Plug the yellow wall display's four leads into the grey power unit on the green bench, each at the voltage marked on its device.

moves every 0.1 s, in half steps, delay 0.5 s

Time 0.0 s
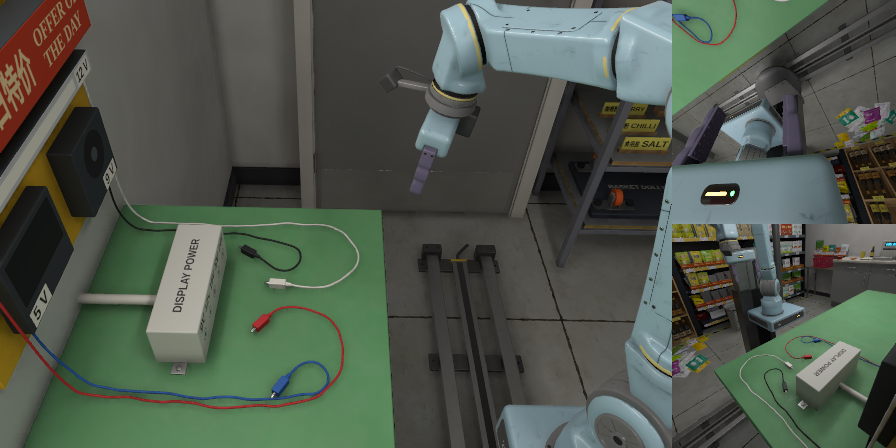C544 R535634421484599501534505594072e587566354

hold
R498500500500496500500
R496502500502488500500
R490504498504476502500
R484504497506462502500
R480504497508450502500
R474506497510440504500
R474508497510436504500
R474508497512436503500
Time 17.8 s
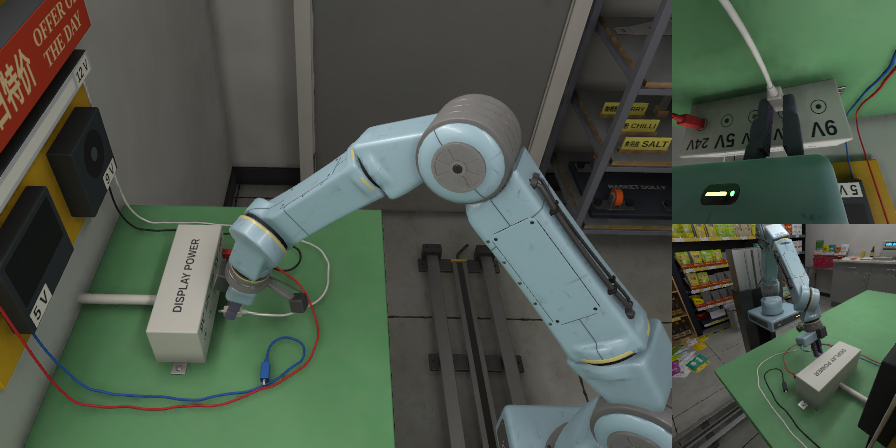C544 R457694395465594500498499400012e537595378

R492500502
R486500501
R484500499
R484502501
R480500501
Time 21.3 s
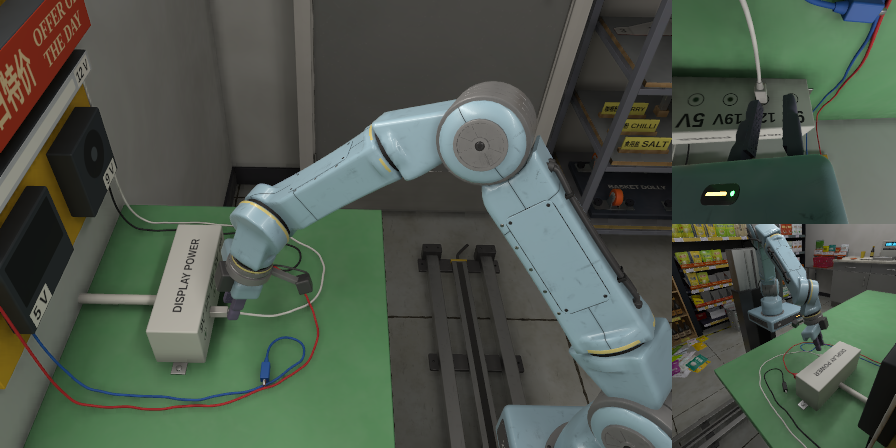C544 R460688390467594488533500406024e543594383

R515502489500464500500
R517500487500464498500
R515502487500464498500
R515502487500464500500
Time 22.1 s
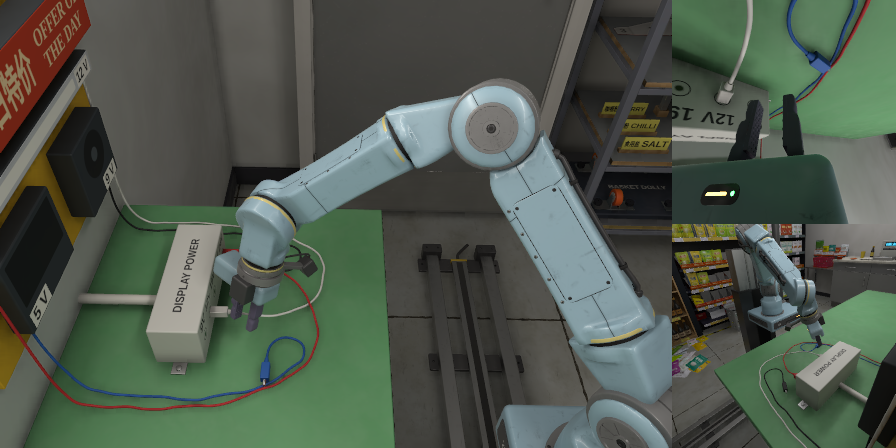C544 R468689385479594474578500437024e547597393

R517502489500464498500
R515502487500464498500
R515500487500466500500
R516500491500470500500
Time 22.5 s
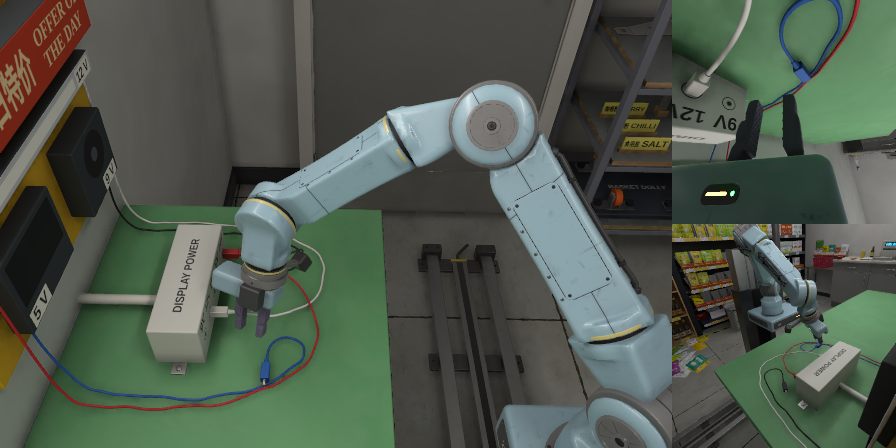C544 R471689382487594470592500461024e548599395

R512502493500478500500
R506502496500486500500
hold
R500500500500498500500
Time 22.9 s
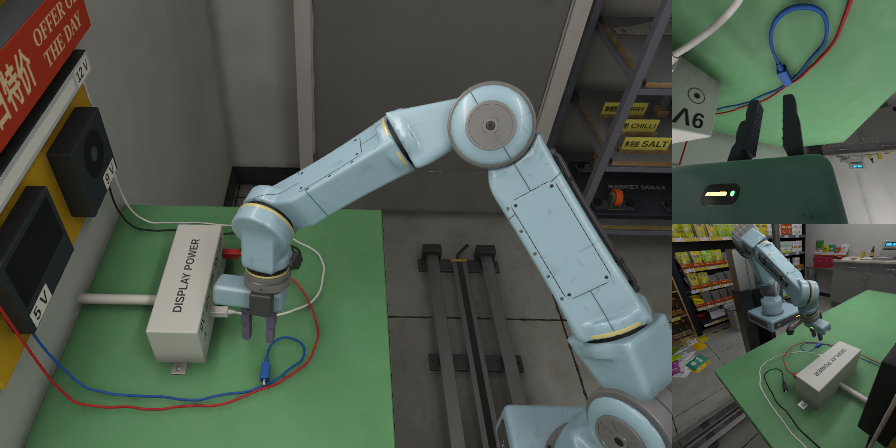C544 R475689379496595468599500488024e548601397

R500500500
hold
hold
R500512496500502500500
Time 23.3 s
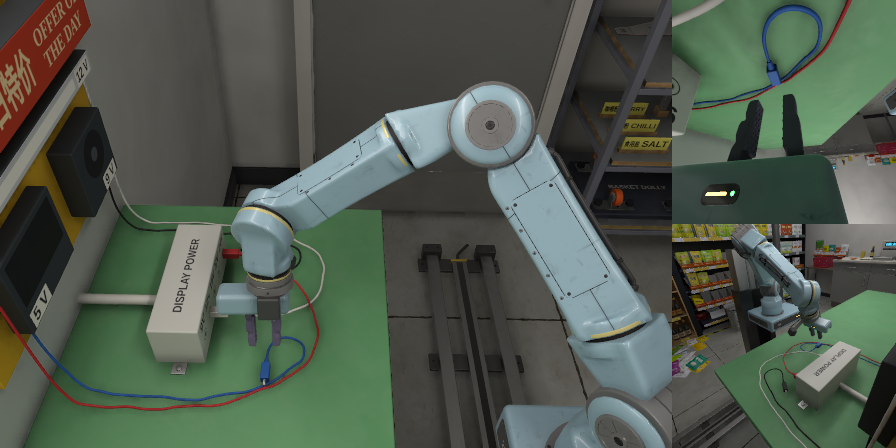C544 R477690378501595468600500503024e548602398

R500524492
R497538488500504498500
R497546486
R497542486500502500500
R498528490
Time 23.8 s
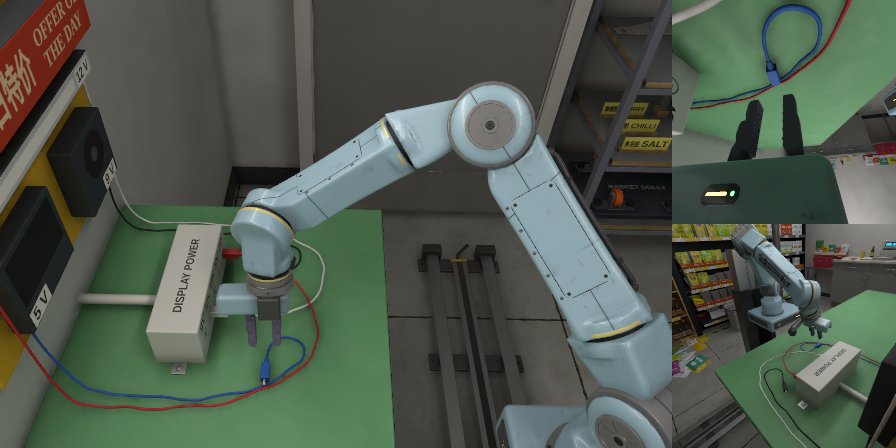C544 R477690378501595468600500503024e548602398

R496520492
R496516496
R498508498
hold
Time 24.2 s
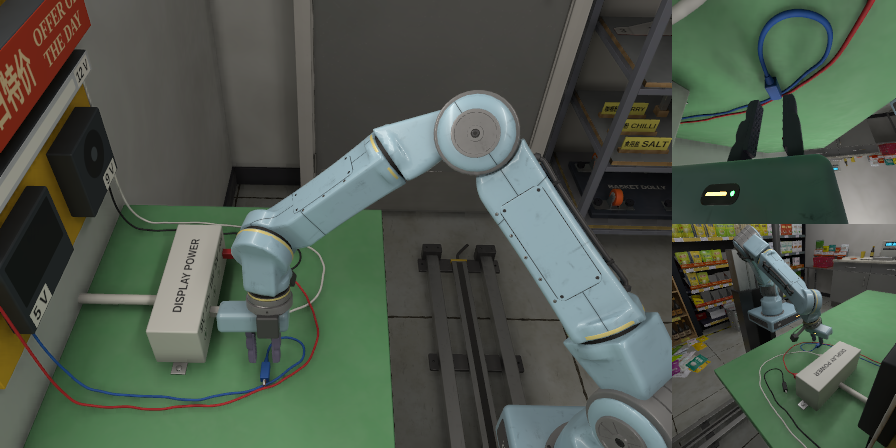C544 R477698375501595467600499501024e545605398

hold
R500500502500502500475
hold
R500500500
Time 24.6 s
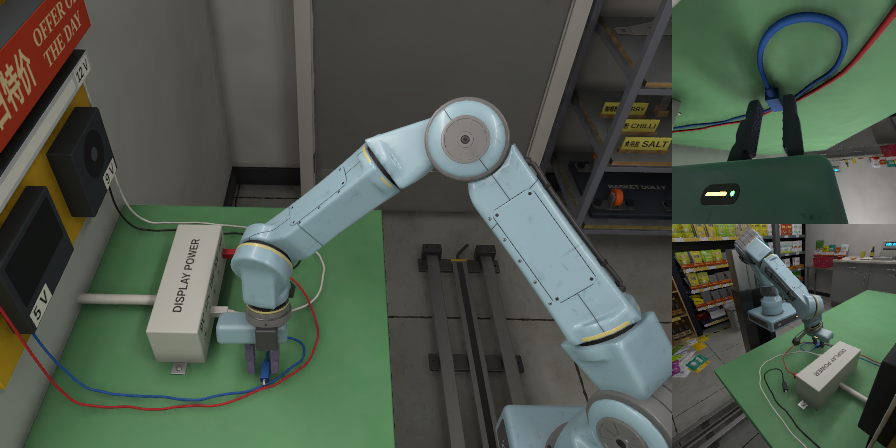C544 R476703374501595467600499500024e542608399

hold
hold
hold
hold
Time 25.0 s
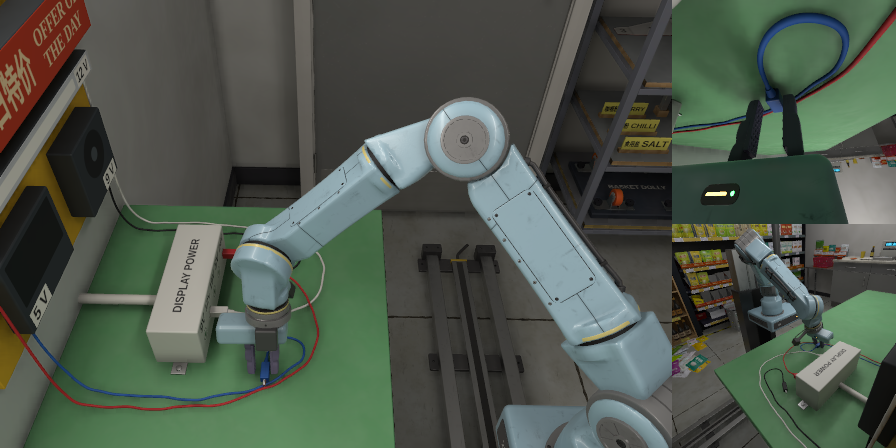C544 R476703374500595467600499499021e542608399

hold
R498484502
R498468506500502500500
R496458510500512500500
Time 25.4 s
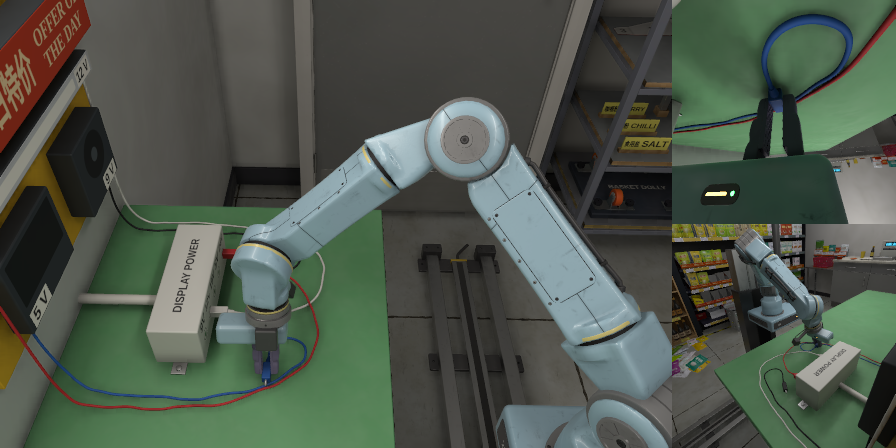C544 R476703374500595467600499499012e542608399

R495456512500524500500
R493462514500532500500
R491470520500534500500
R489480529500536500500
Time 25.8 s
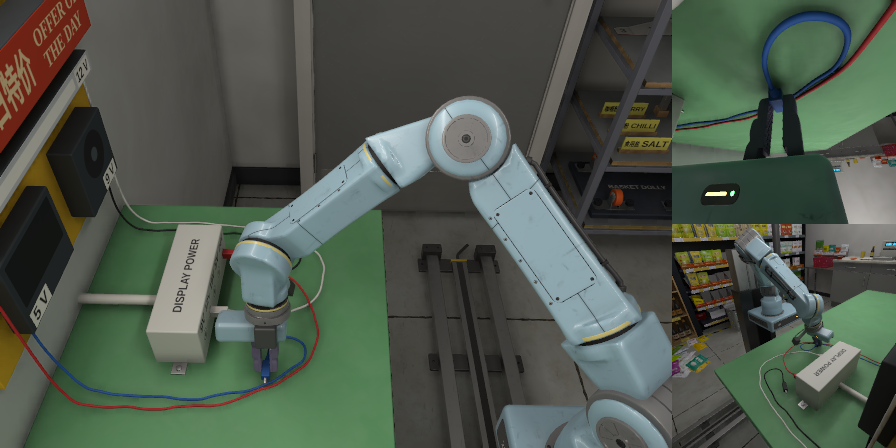C544 R476700374500595467600499499012e542607398

R492486532500536500500
R492492532500536500500
R490496535500536500500
R488498537500534500500
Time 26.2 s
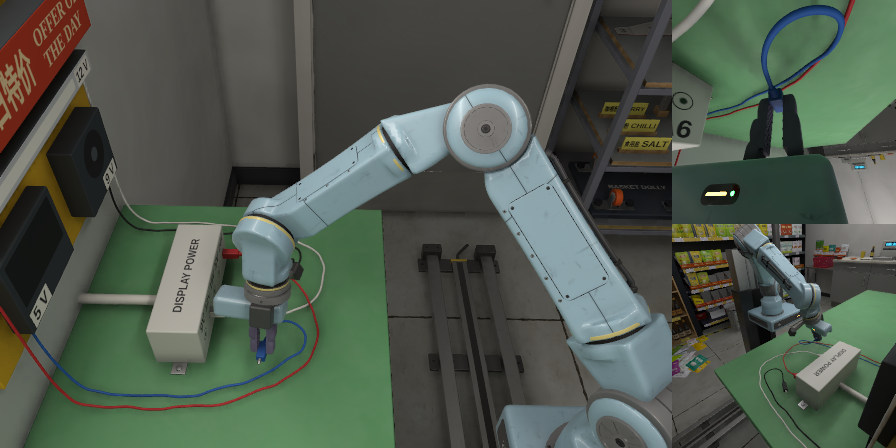C544 R474692377494595468598500480012e546601396

R490500537502536500500
R490500535502536500500
R490500535500534500500
R490500537500536500500
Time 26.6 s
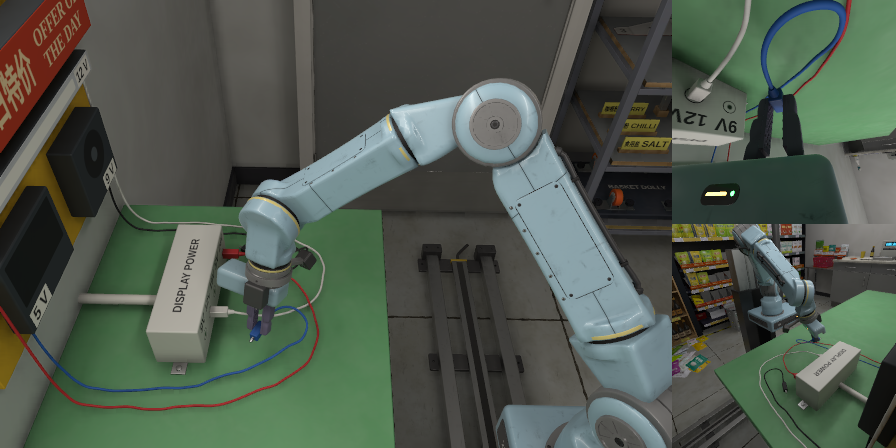C544 R472689384486595471589499454012e549598395

R490500537500536500500
R490500537500536500500
R490500537502536500500
R490498537502536500500
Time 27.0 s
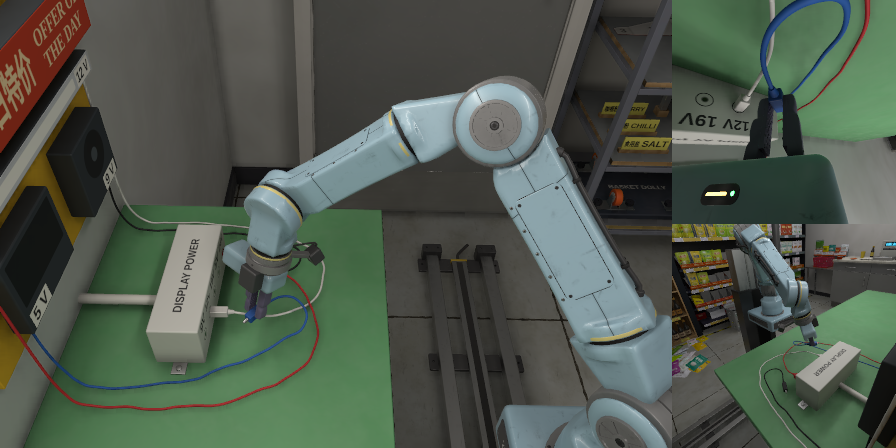C544 R470689392479595476573500432012e549597394

R490500537500534500500
R492502536500534500500
R492502536500536500500
R488500535500536500500
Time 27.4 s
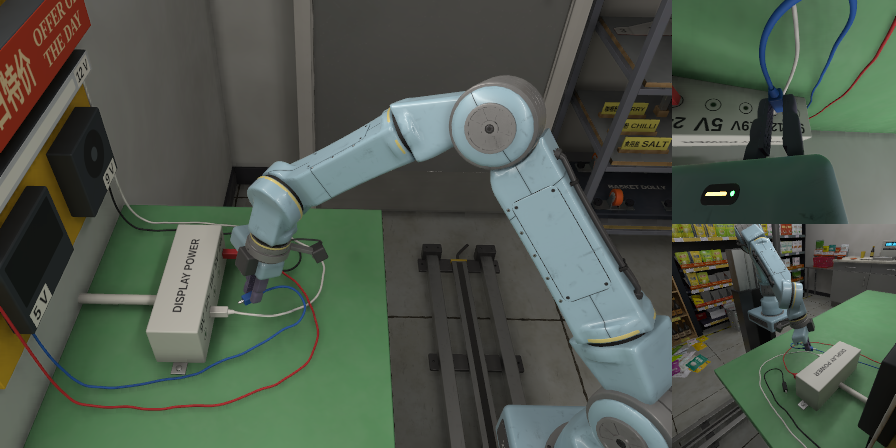C544 R467689400473595483552499414012e548597393

R486506535500534500500
R480516531502530500500
R473522529502524500500
R475522517500514500500
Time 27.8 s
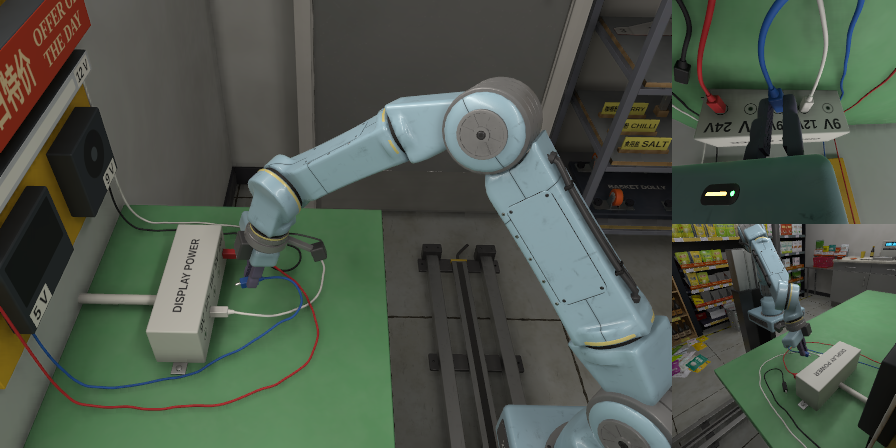C544 R465689408470595491527499404012e546597391

R482518507
R492510500
hold
hold
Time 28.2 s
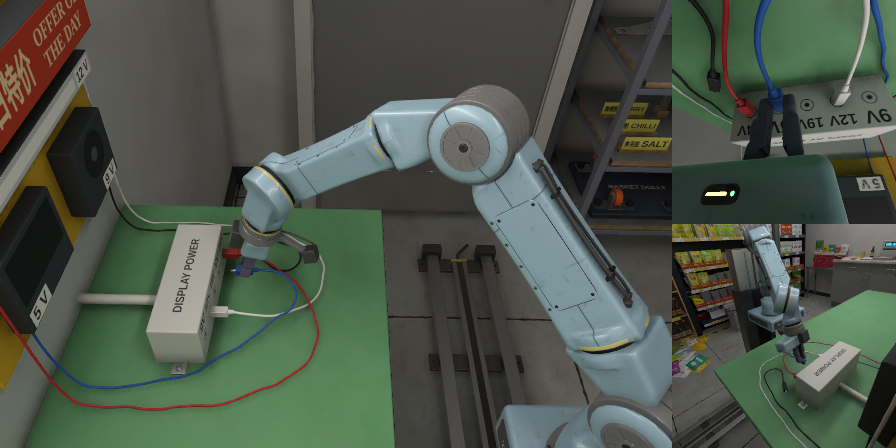C544 R461691416468595499503500400012e542599389

hold
R494500500
R488500501
R484500501
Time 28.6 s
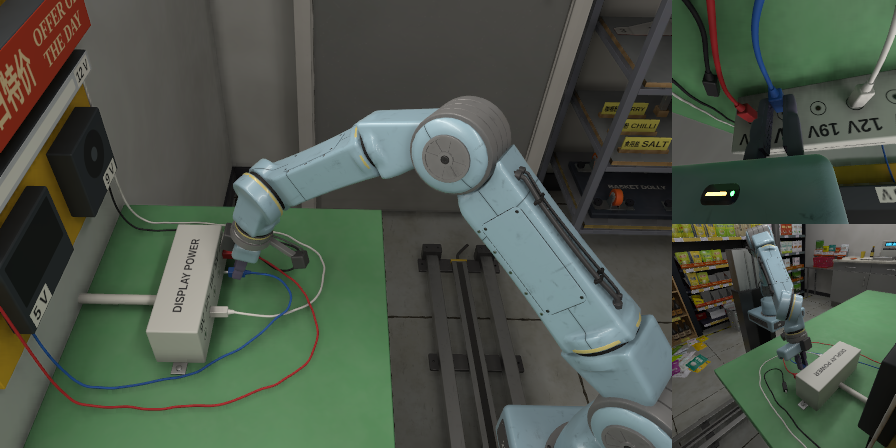C544 R458695417468595500499500400012e538603390

R484500501
R482500501
R480500501e492512504
R476500501
R474500501
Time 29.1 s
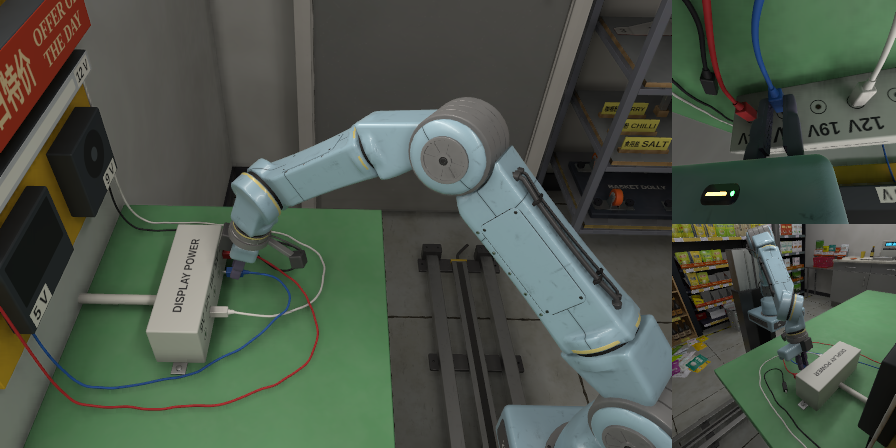C544 R457694417468595500499500400012e537604390

R476500501
hold
hold
R490500500
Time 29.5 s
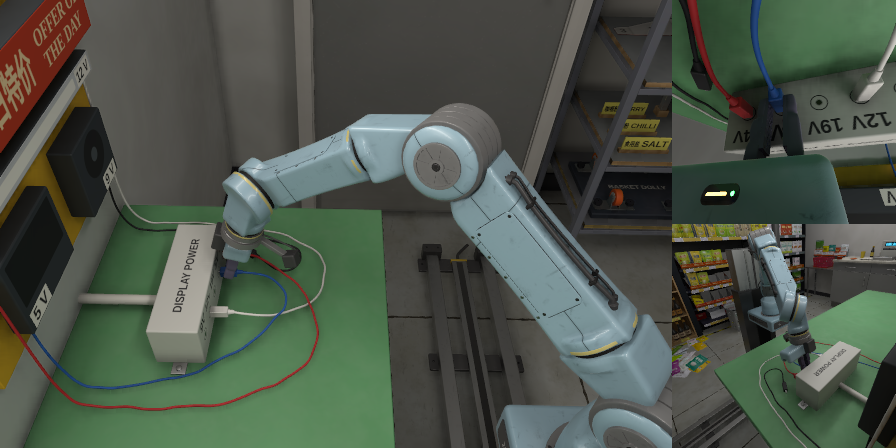C544 R454694417469595500499499400012e535606390

R500502500
R502500500
R502500500500500502500
hold
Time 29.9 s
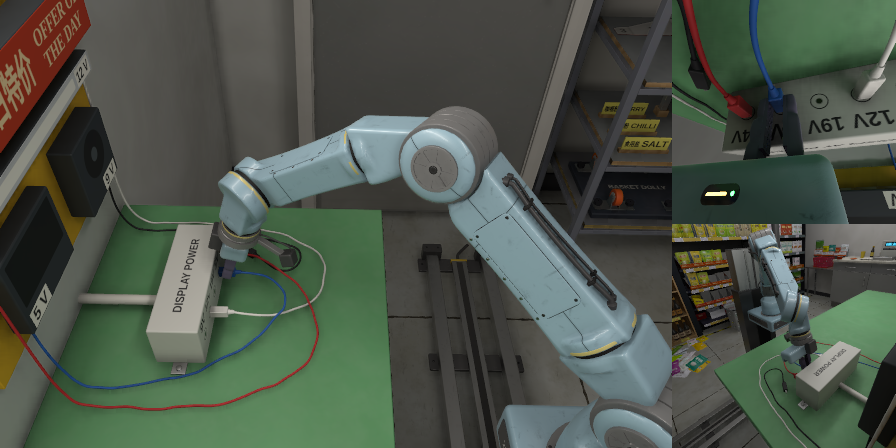C544 R454694417471596500498499400012e534607390

hold
R502500500500500500512
hold
hold
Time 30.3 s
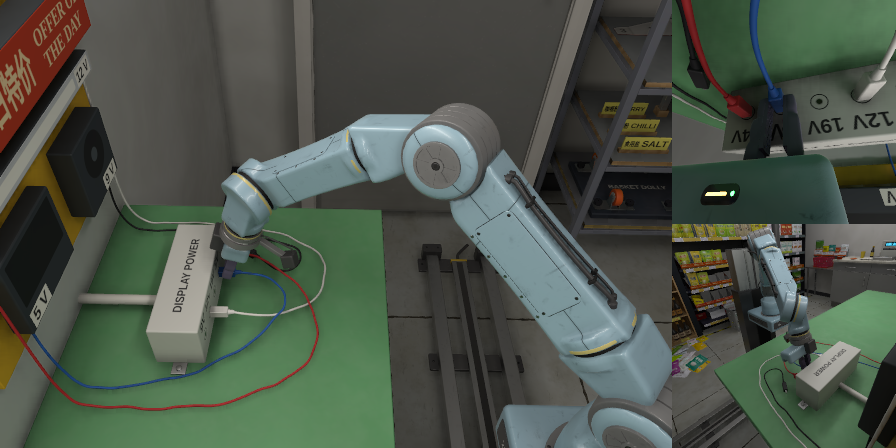C544 R454694417468595500499500400012e535606390

hold
R504494500
R508482500
R512472503500504500500
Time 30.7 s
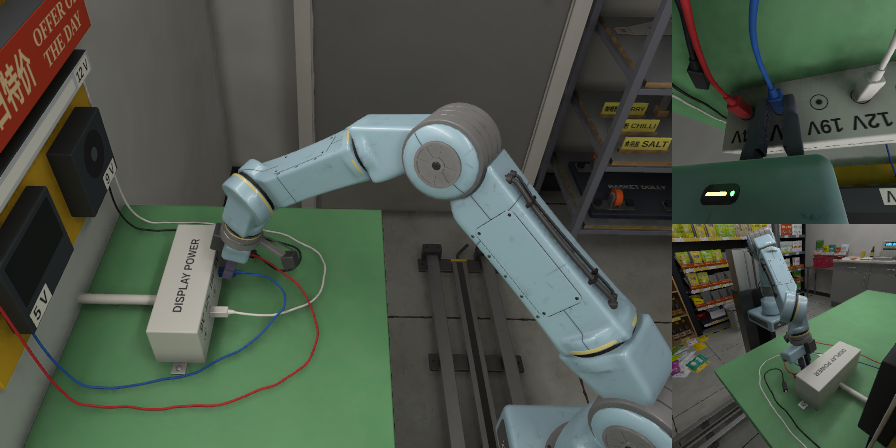C544 R454695417468595500498500400020e535606390

R517474513498510502500
R517482523498518502500
R518490531496526504500
R514498531496532506500
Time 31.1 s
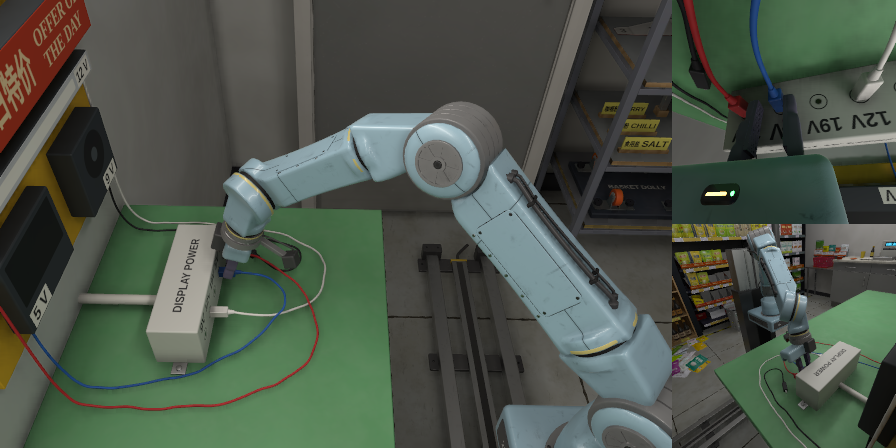C544 R454694417468595500498500400024e536605390

R514502535496534506500
R512504533496532504500
R514504533496532504500
R512504531496532506500
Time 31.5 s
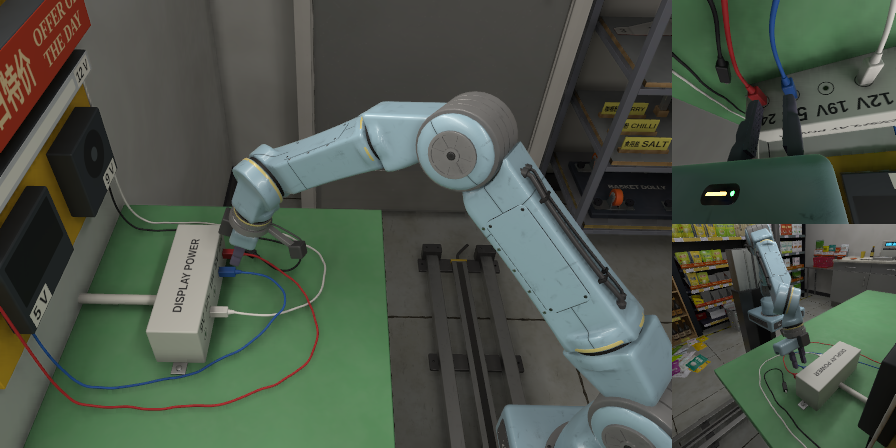C544 R458689421467594503488499401024e539601389

R511504529498530504500
R509504526498524502500
R505502516498516502500
R502500508498508502500
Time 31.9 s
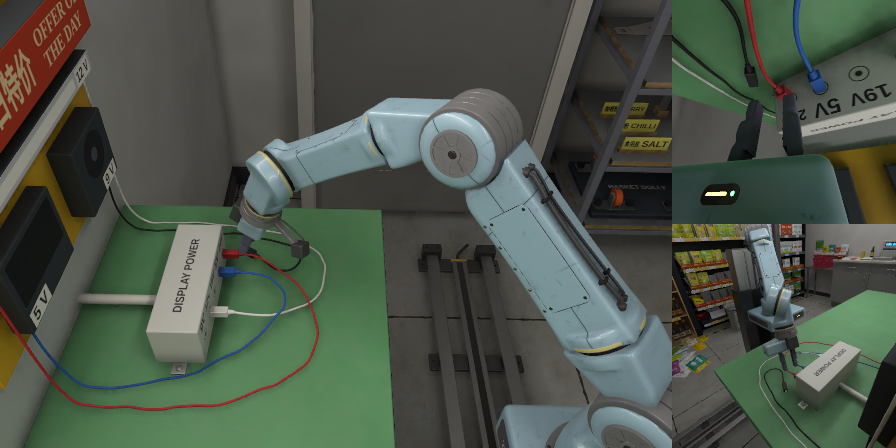C544 R461689428464593508464495407024e540601389

R500500502
hold
hold
R496512502
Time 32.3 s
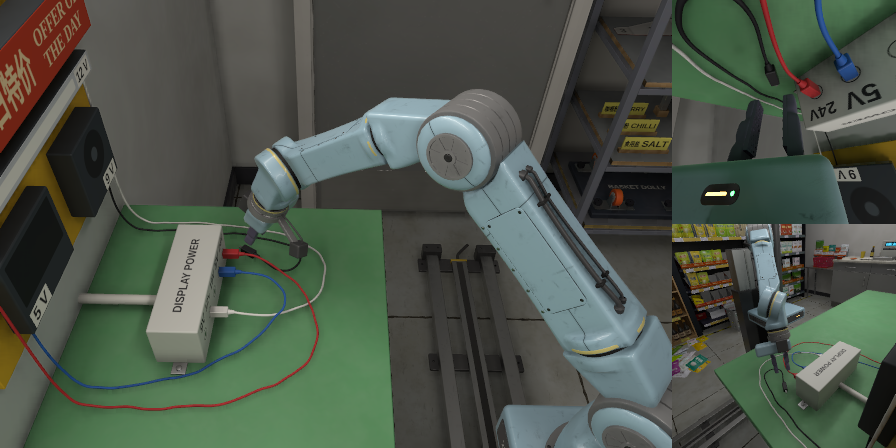C544 R463690434464592514446491416024e539601389

R490524504502500500500
R484538507
R480546507
R484540509
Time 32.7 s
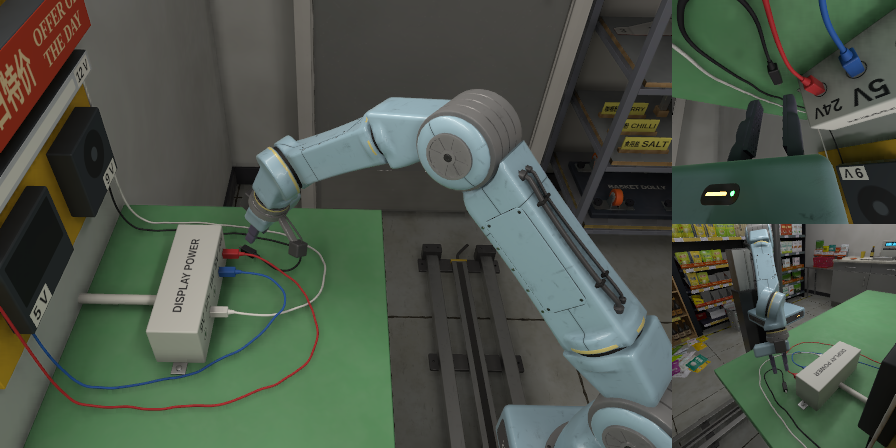C544 R463690435464592514444490418024e539601389

R490528506
R496518506
R496516506
R498508504
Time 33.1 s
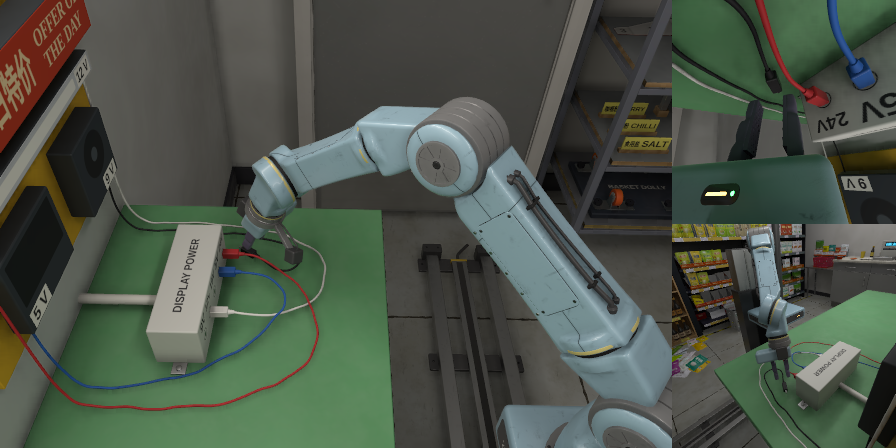C544 R460696436464592515444491417024e537604390

hold
hold
R500500500500500500475
hold
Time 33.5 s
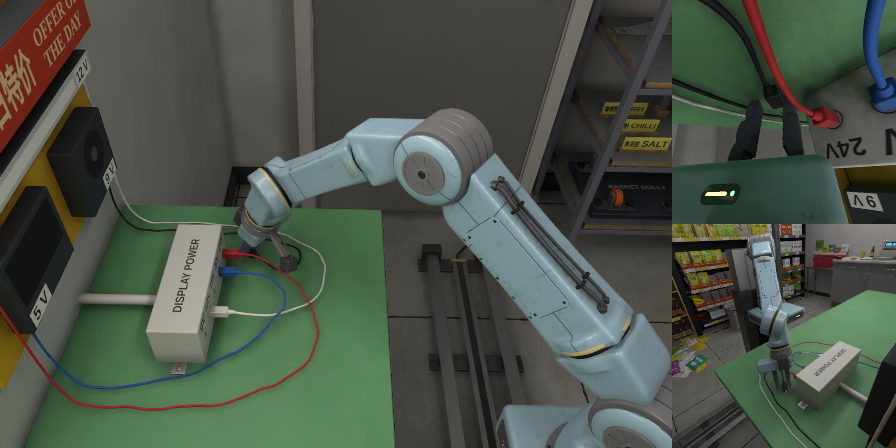C544 R458702438464592515444491418024e534610392

hold
R502500500
hold
hold
hold
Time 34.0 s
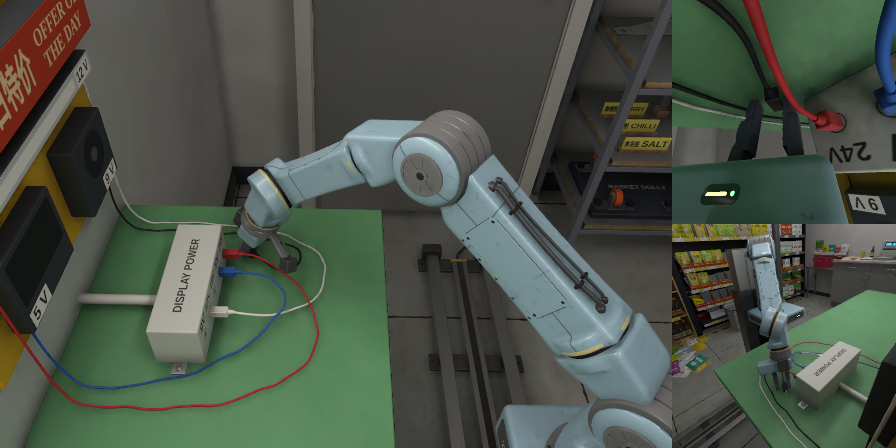C544 R458703438464592515444491418023e533611393

hold
R500486502
R500468502
R500444498500498500500
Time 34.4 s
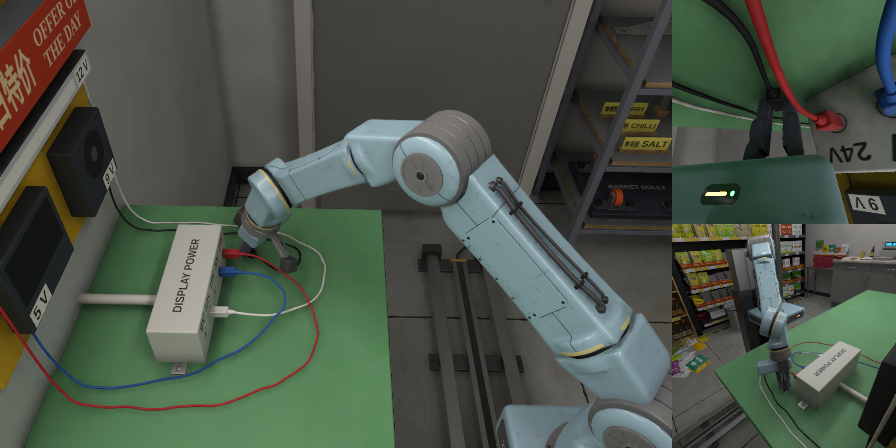C544 R458703438464592515444491418012e533611393

R500432490502494500500
R499442472502486500500
R498462450502480498500
R496484428504476498500
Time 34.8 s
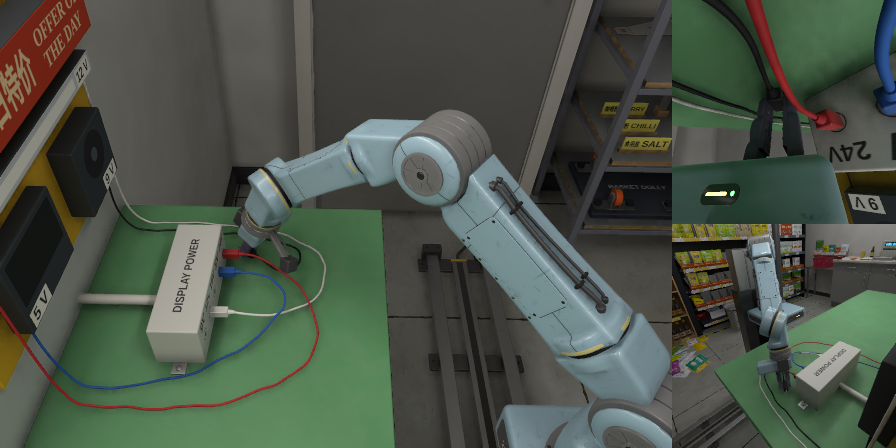C544 R458702438464592515444491418012e534610393

R495496408504472500500
R497504402504472498500
R497504404504472498500
R497504402504470498500
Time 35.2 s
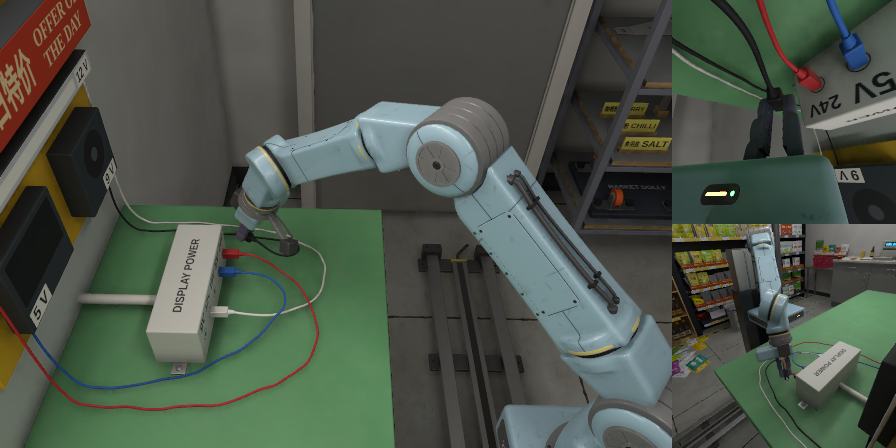C544 R458689435463592514449492415012e537603389

R497502404504470498500
R497504406502472500500
R498508410502474500500
R494518428502480498500
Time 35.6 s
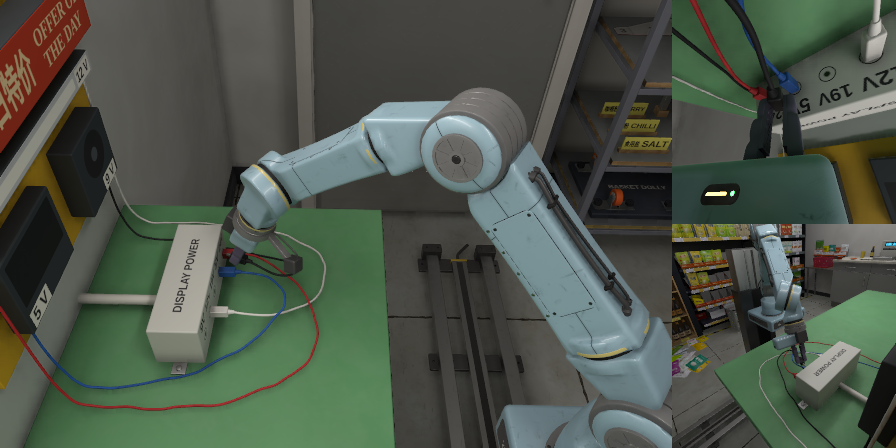C544 R458687417462592509466495406012e539596382

R492526454502490498500
R493528478
R496522494
R496514500
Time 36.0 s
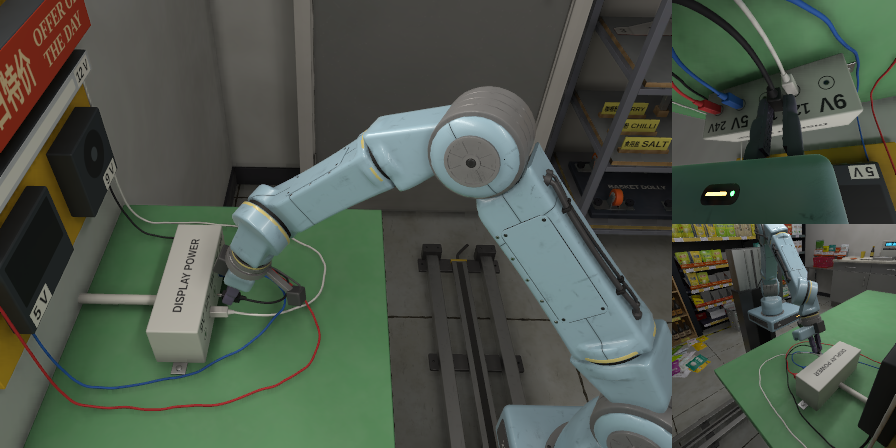C544 R458688393461592502491498400012e539591374

R498504500
hold
hold
R498500502
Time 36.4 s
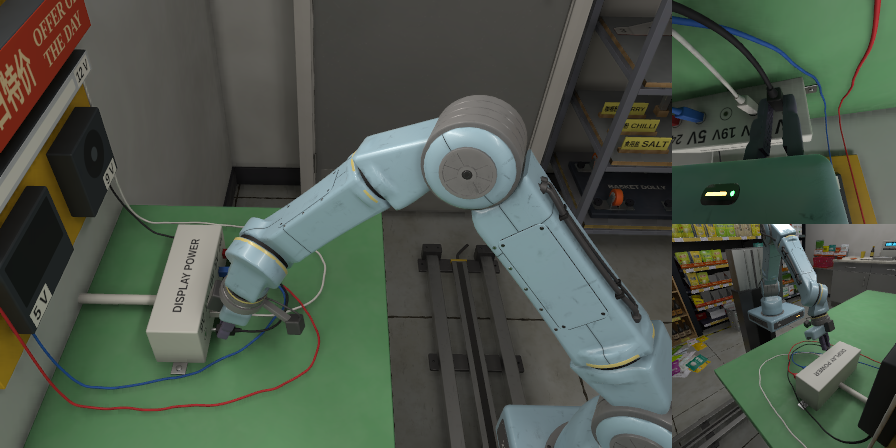C544 R456693384462592501498500400012e536593372

R494498502
R488498501
R484500499
R484502501
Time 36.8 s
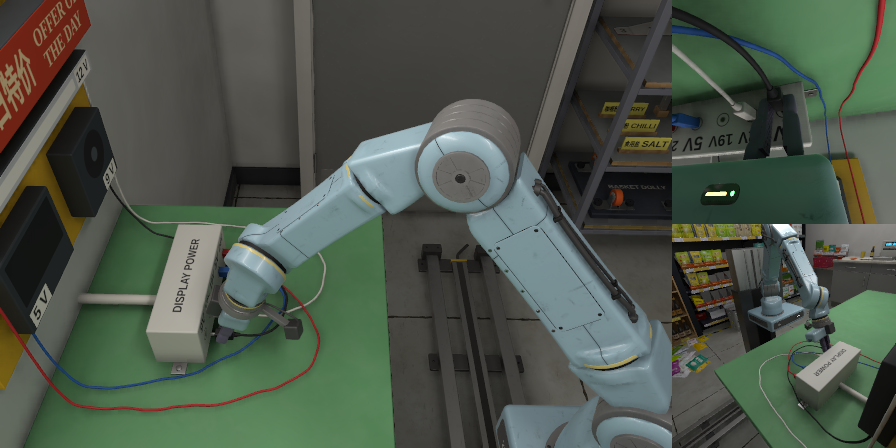C544 R456695384462592501498500400012e535594372

R480500501
R478498501
R478498501
R480498501
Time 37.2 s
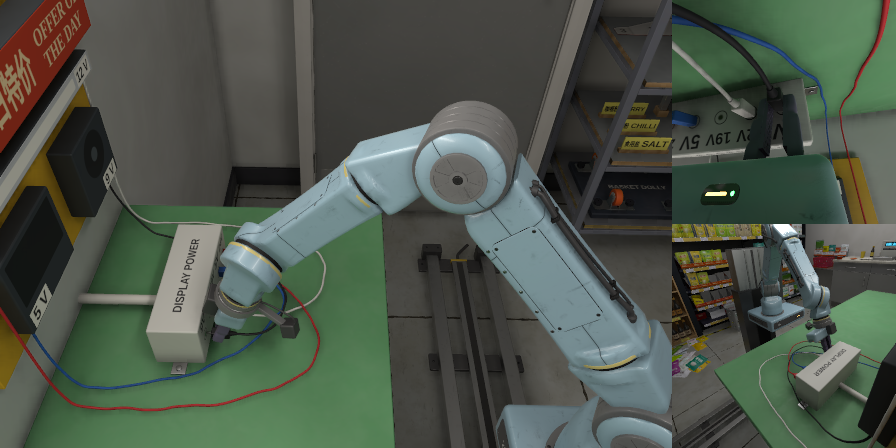C544 R454694384462592501498500400012e535594372

hold
hold
R492498500
R502498500
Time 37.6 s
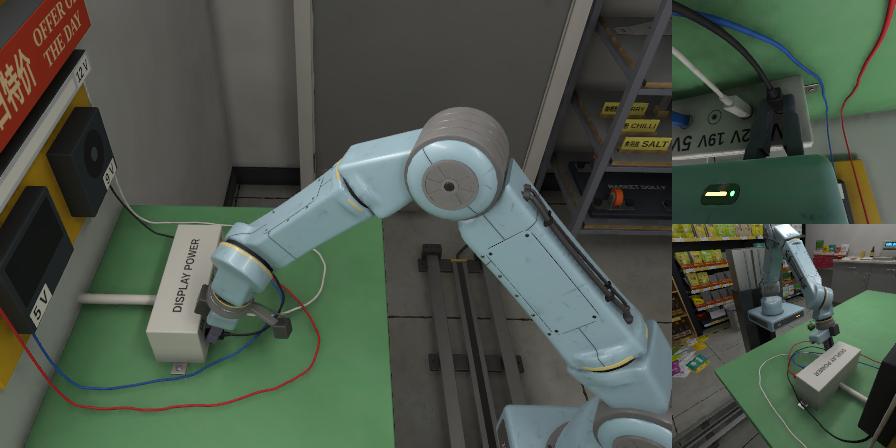C544 R452695384463593500497499400012e532596372

R504498500
hold
hold
R500498500
R498498500500500500512
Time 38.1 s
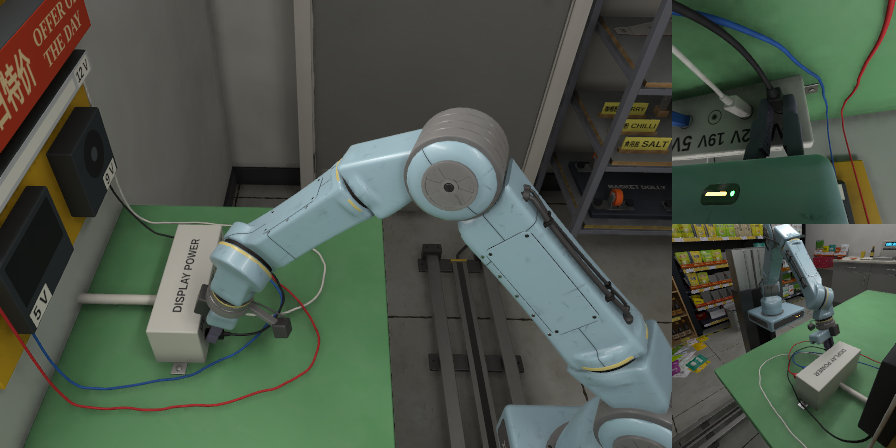C544 R452695384463593500497499400012e532596372

hold
hold
hold
R500498500
R506490500
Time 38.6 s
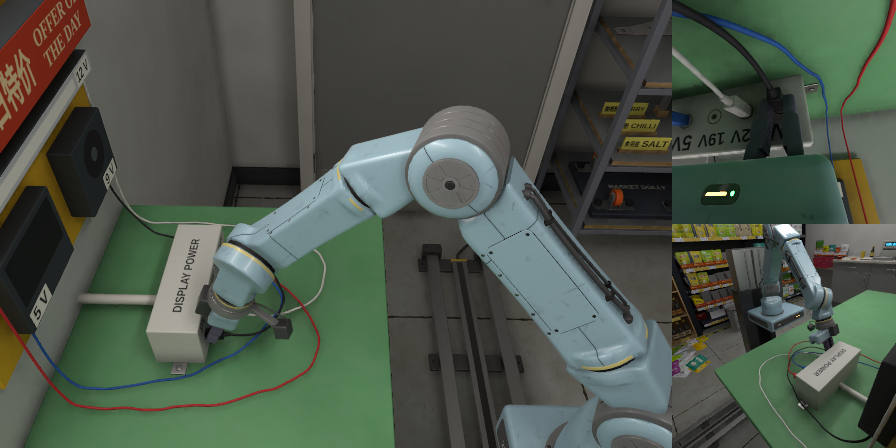C544 R452695384462592501498500400012e533596372

R516476497
R530458495
R540444494
R548436496
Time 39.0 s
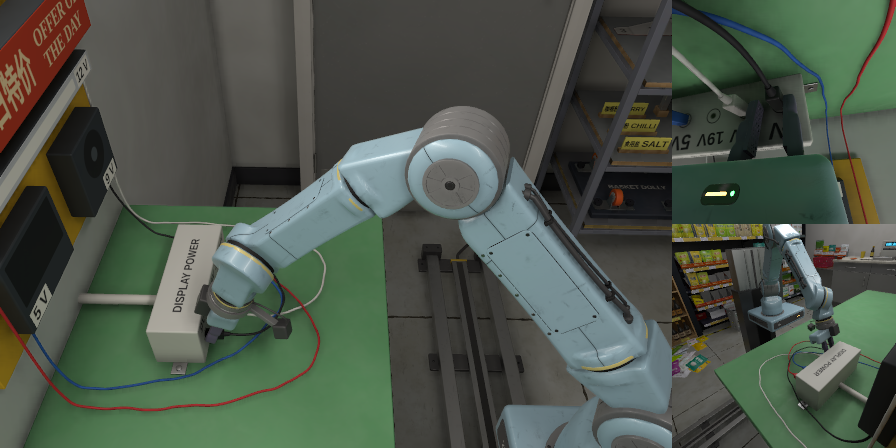C544 R452695384462592501498500400024e533596372

R552440497
R548448500
R538458498
R526472499
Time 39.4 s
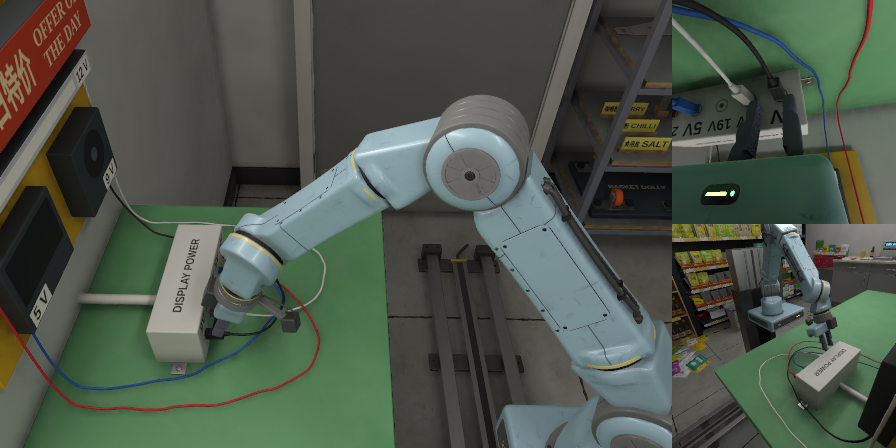C544 R456688384462592501497500400024e537592371

R516484499
R508494500
R502498500
hold
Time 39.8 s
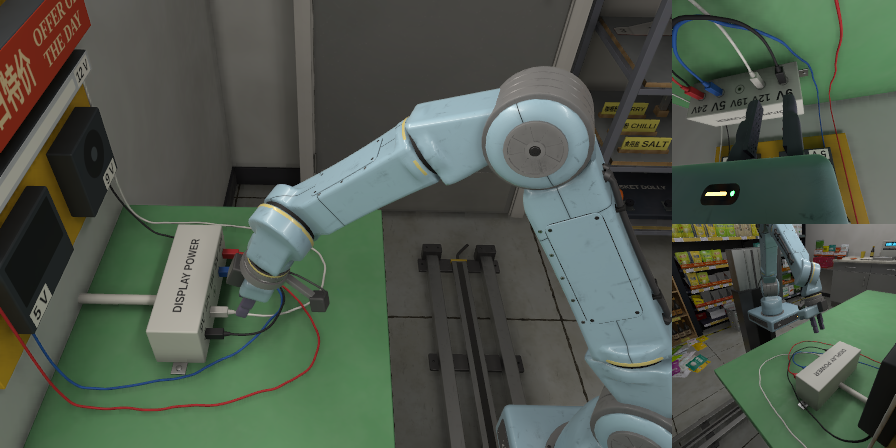C544 R467675383461592501497500400024e550582368

hold
hold
hold
hold
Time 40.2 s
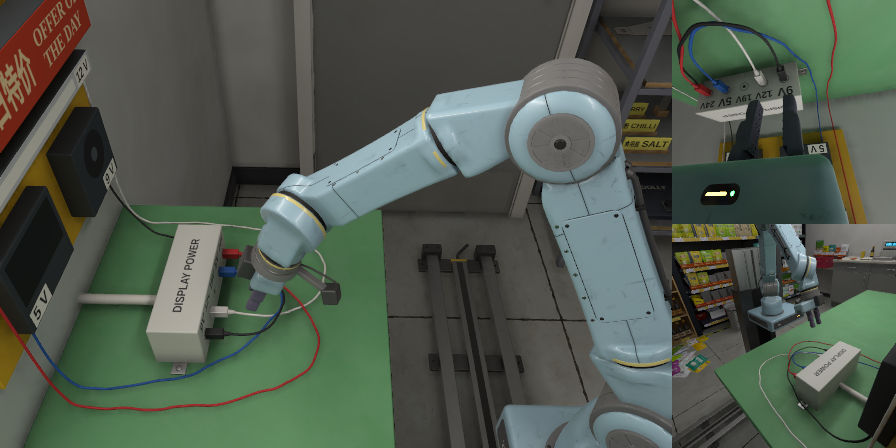C544 R470672383462592501498500400024e554579366

hold
hold
hold
hold
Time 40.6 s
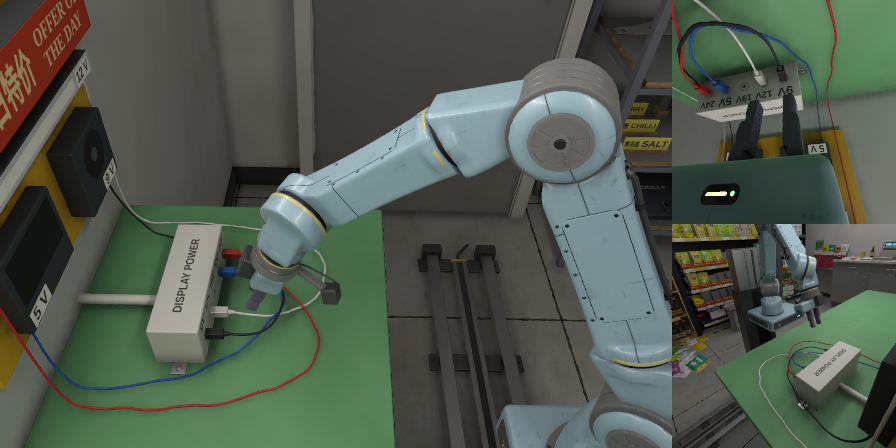C544 R470672383462592501498500400024e554579366

hold
hold
hold
hold
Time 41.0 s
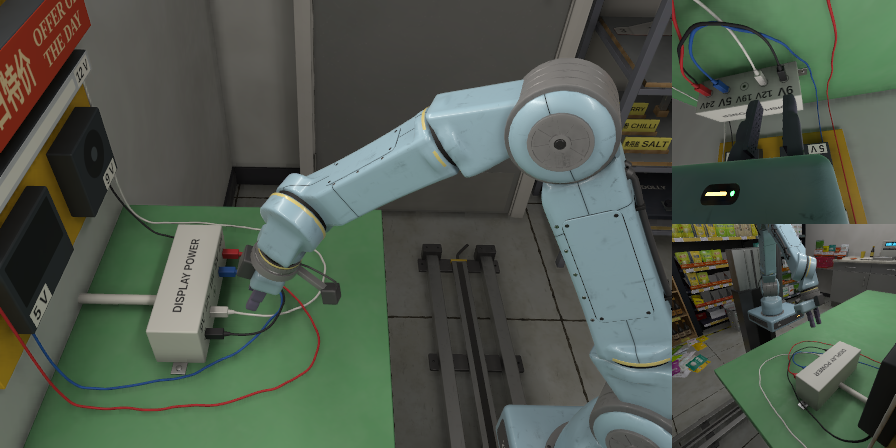C544 R470672383462592501498500400024e554579366

done
